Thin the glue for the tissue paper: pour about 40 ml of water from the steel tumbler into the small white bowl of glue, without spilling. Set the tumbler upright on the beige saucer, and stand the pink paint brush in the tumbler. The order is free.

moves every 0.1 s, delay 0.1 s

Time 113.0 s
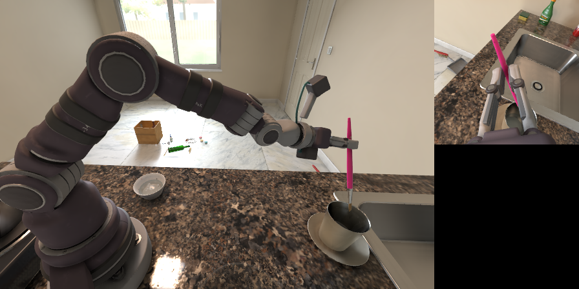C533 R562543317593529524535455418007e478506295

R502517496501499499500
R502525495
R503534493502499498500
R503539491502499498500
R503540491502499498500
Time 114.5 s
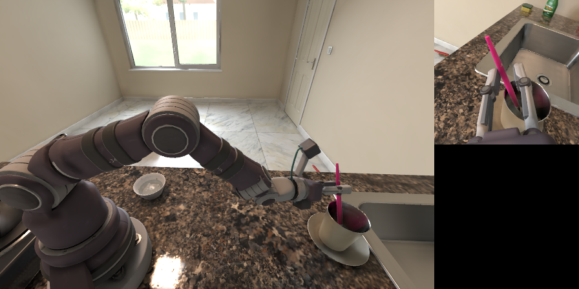C533 R564568312593525527536456417023e487522292

hold
hold
hold
hold
R498499499
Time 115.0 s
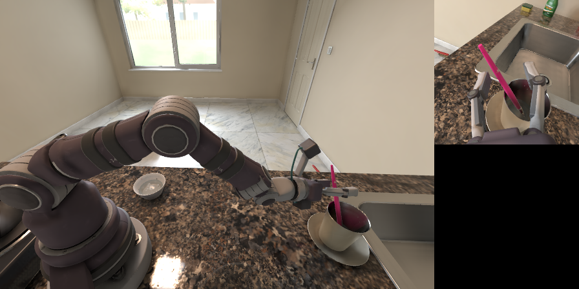C533 R564568312593525527536456417045e487522292

R494497498
R489493496
R483489495e491482501
R475485493
R468481491500500500540
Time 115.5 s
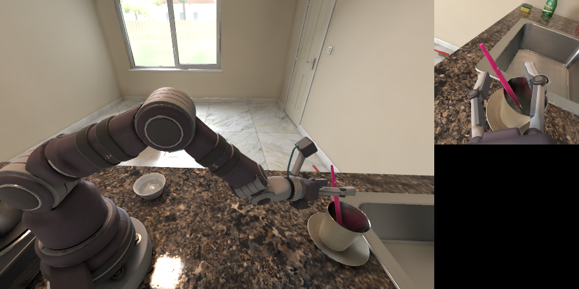C533 R561566311593525527536456417045e486518292

R465479490500500500540
R466480490500500500540
R473483492500500500540
R480488494500500500540
R488493497500500500536
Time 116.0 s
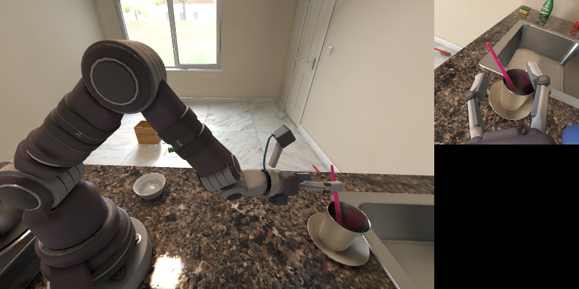C533 R548558307593525527536456417056e479507291

hold
hold
hold
hold
hold
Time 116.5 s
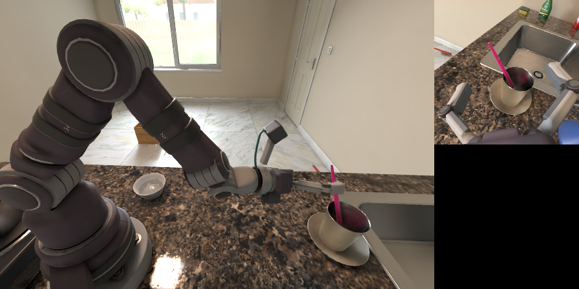C533 R545557307593525527536456417092e476505290

hold
hold
hold
hold
hold
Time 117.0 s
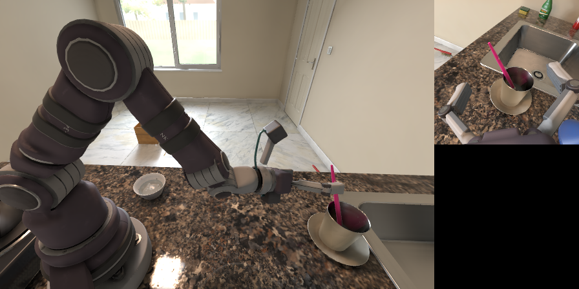C533 R545557307593525527536456417092e476505290

hold
hold
hold
hold
hold
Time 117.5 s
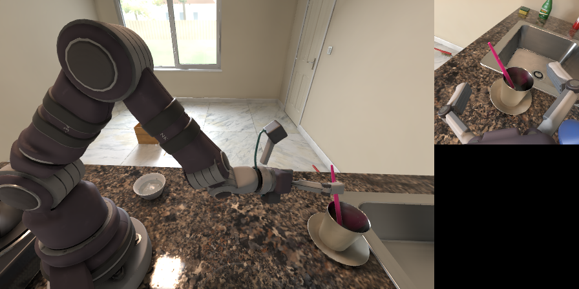C533 R545557307593525527536456417092e477505290

hold
hold
hold
hold
hold
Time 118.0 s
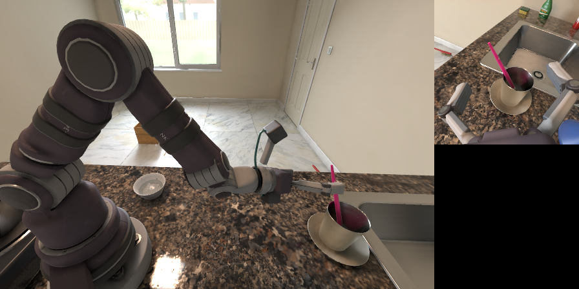C533 R545557307593525527536456417092e477505290

done
